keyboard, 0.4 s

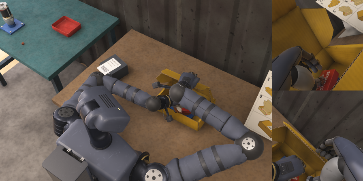R 115 1122 925, 10 96 27, 36 -29 89, 60, tips 15 10 124, 21 85 125, 4 85 126, -13 84 122, -28 86 109. L 150 1307 971, 49 84 22, -77 54 -34, 16, tips 15 -32 124, 21 -63 126, 4 -63 125, -13 -64 121, -28 -65 110. Base. Camera 1370, -7 77 64, 100 9 0

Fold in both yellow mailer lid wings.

R> d15 f36 w21 i5 l2 x3 index 0 0 1 middle -1 0 0 L> z19
